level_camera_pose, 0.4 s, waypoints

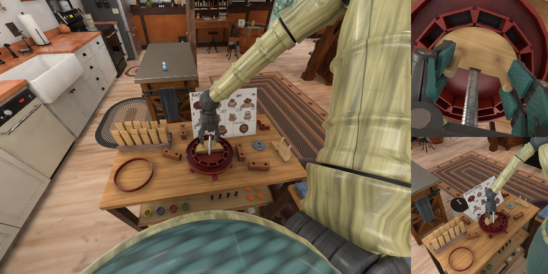R 18 562 527, 0 100 0, 99 0 16, 68. Base. Camera 704, 0 72 69, 100 0 0
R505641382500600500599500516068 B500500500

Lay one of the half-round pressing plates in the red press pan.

R504643382500600500599500516059
